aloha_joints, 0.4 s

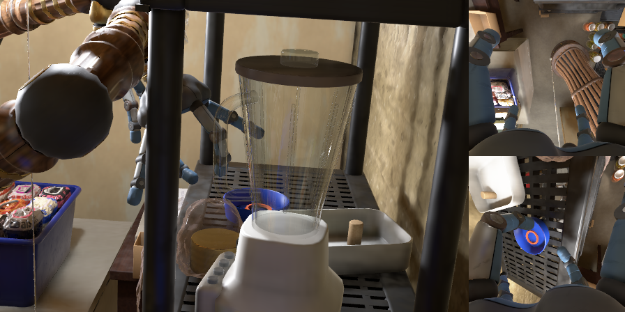R joints 80 121 -63 119 -79 105 134, 544 -441 91, 23 -44 -87, 6 90 -44, 66, tips 0 -43 176, 146 0 157, 0 42 175, -146 0 158. L joints 17 117 -74 88 -62 105 -11, 583 -64 88, 0 0 -100, 0 -100 0, 195, tips 0 110 179, 110 0 179, 0 -110 179, -110 0 179. Torso joints 404. Camera -194 -1300 462, 66 70 -29, 74 -67 6
[0.296, 2.048, -1.286, 1.537, -1.086, 1.839, -0.193, 1.00, 0.000, 0.110, 0.179, 0.110, 0.000, 0.179, 0.000, -0.110, 0.179, -0.110, 0.000, 0.179, 1.395, 2.110, -1.094, 2.084, -1.373, 1.833, 2.341, 0.34, 0.000, -0.043, 0.176, 0.146, 0.000, 0.157, 0.000, 0.042, 0.175, -0.146, 0.000, 0.158, 0.404]

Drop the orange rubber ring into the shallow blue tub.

[0.295, 2.047, -1.288, 1.534, -1.088, 1.839, -0.196, 1.00, 0.000, 0.110, 0.179, 0.110, 0.000, 0.179, 0.000, -0.110, 0.179, -0.110, 0.000, 0.179, 1.451, 2.119, -0.996, 2.134, -1.342, 1.839, 2.359, 0.36, 0.000, -0.045, 0.177, 0.146, 0.000, 0.158, 0.000, 0.044, 0.178, -0.146, 0.000, 0.158, 0.404]
